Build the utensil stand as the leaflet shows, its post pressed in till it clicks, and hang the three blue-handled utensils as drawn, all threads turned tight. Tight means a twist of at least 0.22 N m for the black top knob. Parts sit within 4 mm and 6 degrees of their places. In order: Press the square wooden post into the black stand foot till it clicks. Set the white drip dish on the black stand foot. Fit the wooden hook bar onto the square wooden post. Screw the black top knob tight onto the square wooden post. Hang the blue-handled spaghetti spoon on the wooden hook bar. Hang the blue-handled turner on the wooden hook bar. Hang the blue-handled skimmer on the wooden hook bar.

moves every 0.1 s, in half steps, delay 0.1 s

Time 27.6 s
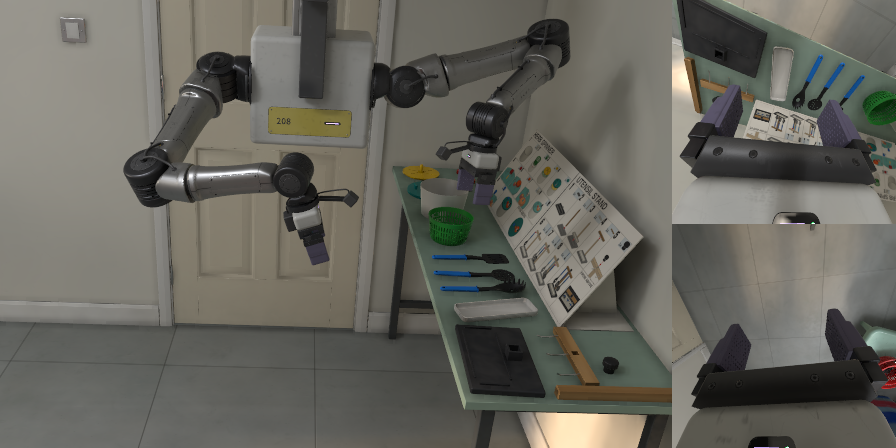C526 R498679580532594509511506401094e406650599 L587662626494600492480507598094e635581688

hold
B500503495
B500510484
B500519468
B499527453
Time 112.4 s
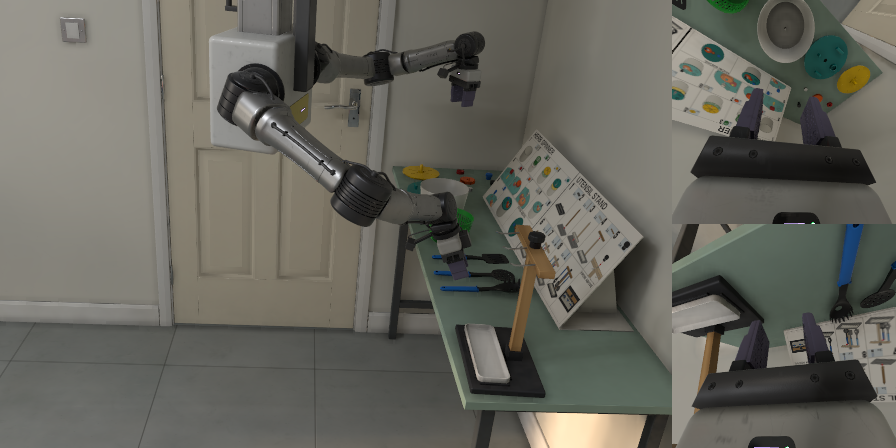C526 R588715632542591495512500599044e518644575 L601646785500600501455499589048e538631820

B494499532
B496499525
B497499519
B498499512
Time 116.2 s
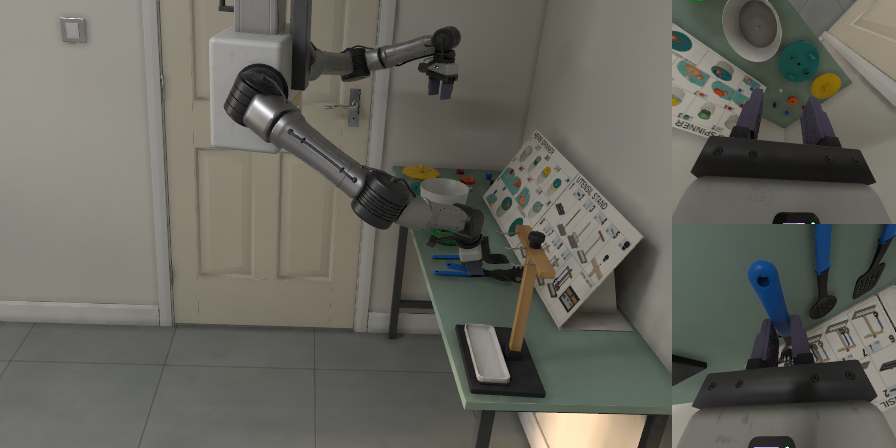C526 R602723652532589534512461591018e529652588 L588646800499600501445499584048e518631828

R497464480554526512500
R496466478552528513500
R496466478551530512500
R496468475550532510500
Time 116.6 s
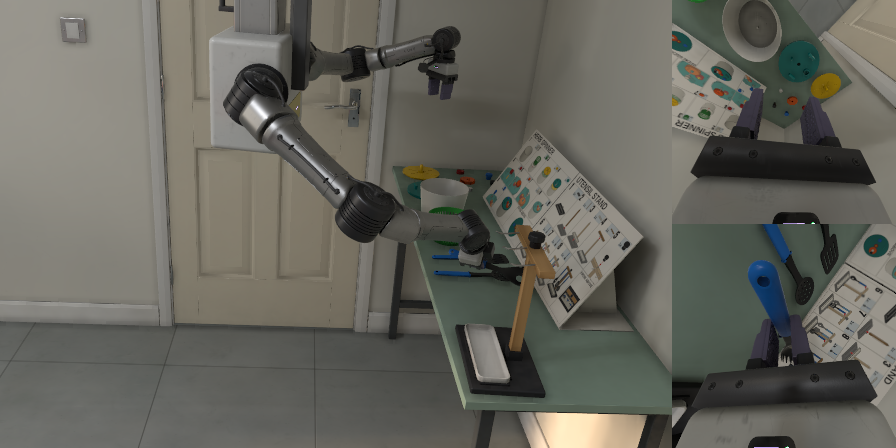C526 R602715647533573560533431565018e520656580 L588646800499600501445499584048e518631828

R495470474550534510500
R495470474550534510500
R497472472550536510500
R496474471547538510500
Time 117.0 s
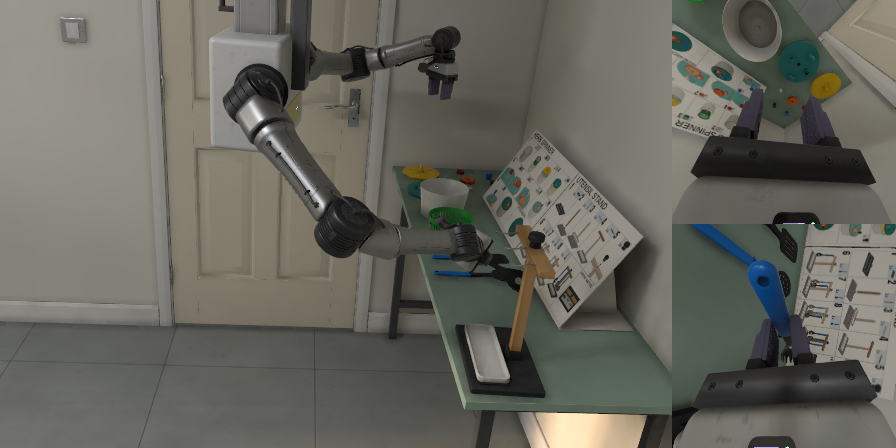C526 R601708642545550574552418525018e509663574 L588646800499600501445499584048e518631828

R494474469546540511500
R495474466543540511500
R496476465543540511500
R495476464542542513500
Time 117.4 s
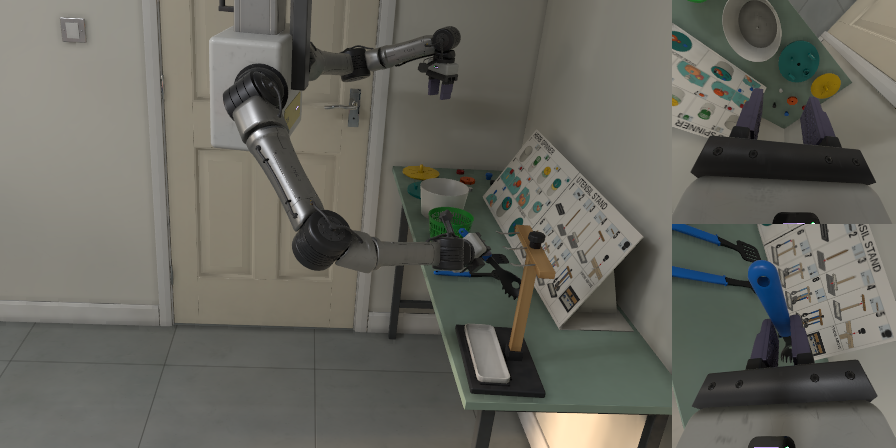C526 R600701634565528570559423475018e495670570 L588646800499600501445499584048e518631828

R494478462541544515500
R493478460540544513500
R492480459538544514500
R489480456536546518500
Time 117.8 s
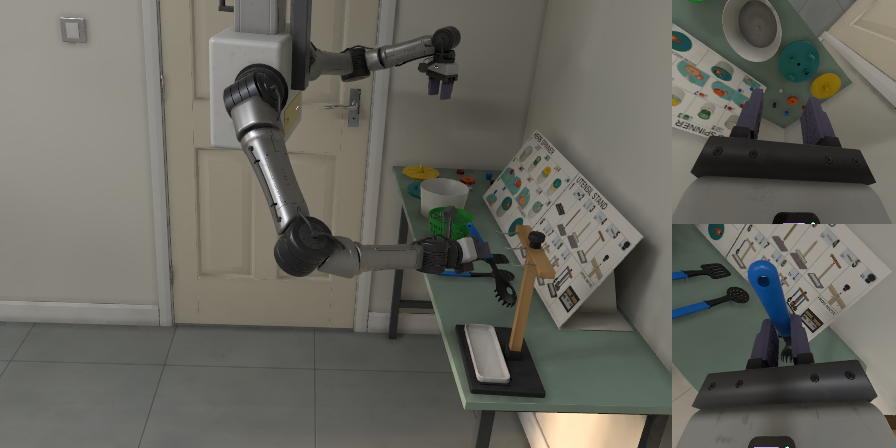C526 R599697626582517555553441440018e489671567 L588646800499600501445499584048e518631828

R490480453534546519500e487468470
R489482448533546520500
R487484450534546522500
R484482445534544525500
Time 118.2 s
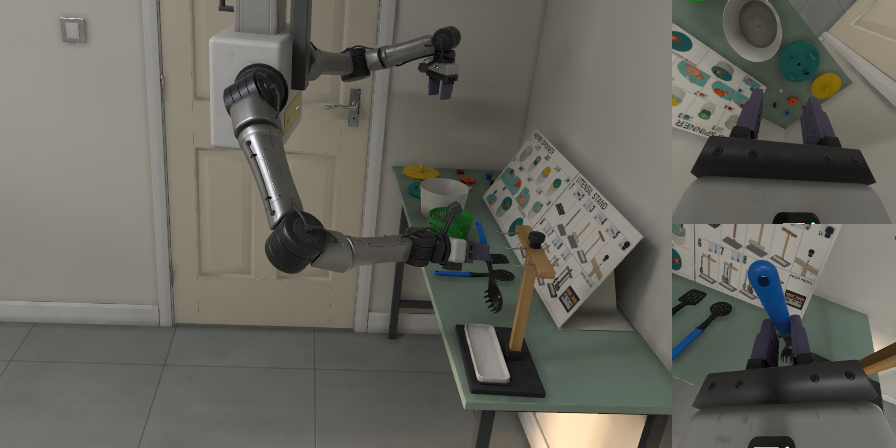C526 R597693616594519529534467412018e486665561 L588646800499600501445499584048e518631828

R482482439530544527500
R481480434525540526500
R479482436522534523500
R485482444514520515500
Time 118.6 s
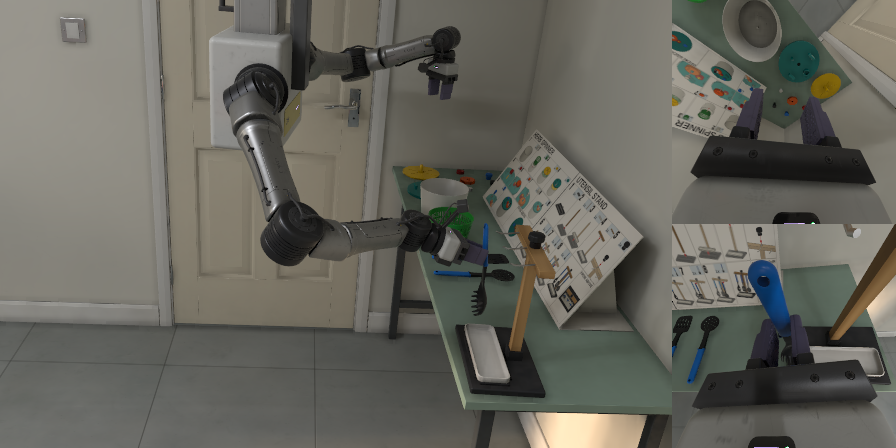C526 R592688601593536502504495400018e483655553 L588646800499600501445499584048e518631828

R495484459505508506500
R500490480
R501498494
hold
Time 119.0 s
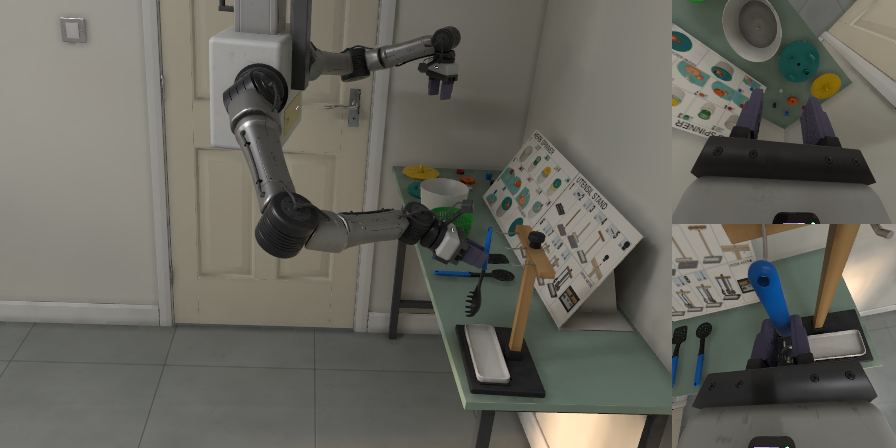C526 R591686594591541497497499400018e482651551 L588646800499600501445499584048e518631828

hold
R506500501
R510502500
R513502500
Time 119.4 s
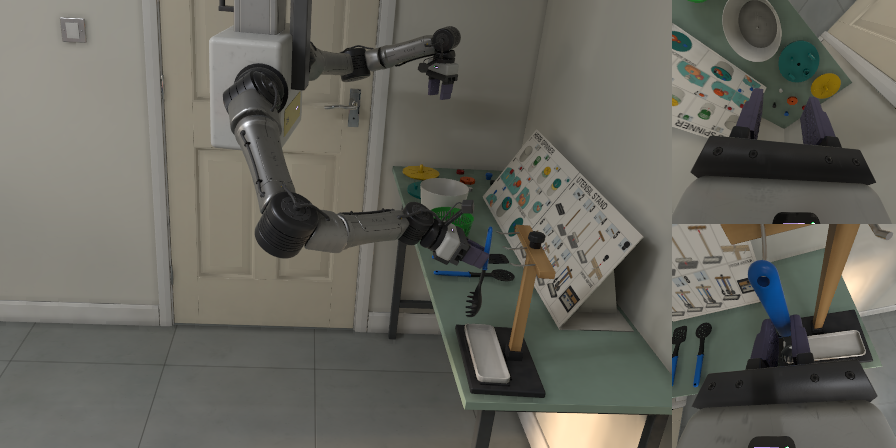C526 R591686594591541497497499400018e482652551 L588646800499600501445499584048e518631828

R514500499
R514500499
R514502499
R516504501
